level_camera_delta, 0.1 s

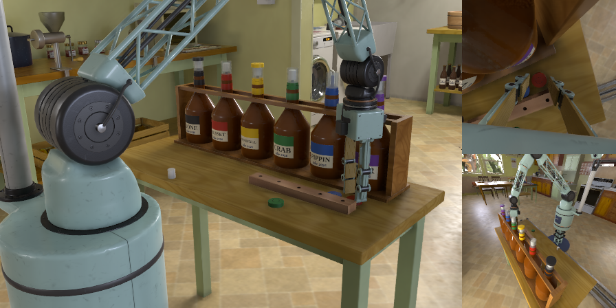R 337 546 1295, 0 100 0, 26 0 -97, 54. Camera 586, -1 32 95, 100 3 0

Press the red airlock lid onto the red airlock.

R500512500
